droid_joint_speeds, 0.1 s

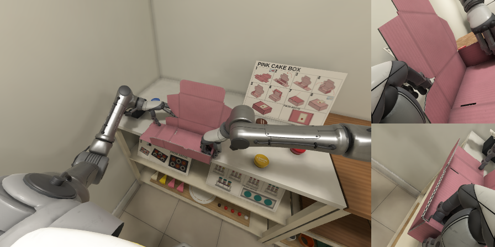R joints 81 32 -88 111 76 -50 8, 515 83 893, 0 -19 -98, 0 98 -19, 5, tips 17 43 133, 24 63 134, 6 65 132, -12 65 131. L joints 21 37 15 89 94 -87 -49, 618 370 904, 11 -49 -86, -47 74 -48, 98, tips 10 2 134, 25 -112 135, 7 -113 135, -12 -113 131. Torso joints 729. Base. Head 25 43. Camera 130 35 1433, 66 30 -69, 42 -91 0

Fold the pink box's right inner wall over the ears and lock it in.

[0.00, 0.00, 0.00, 0.00, 0.00, 0.00, 0.00, 1.00, -0.011, -0.113, 0.072, 0.007, 0.043, 0.019, -0.007, 0.011, 0.013, -0.001, 0.011, 0.011, 0.00, 0.00, 0.00, 0.00, 0.00, 0.00, 0.00, 0.00, 0.000, 0.000, 0.000, 0.000, 0.000, 0.000, 0.000, 0.000, 0.000, 0.000, 0.000, 0.000, 0.000, 0.000, 0.000, 0.00, 0.00, 0.00]
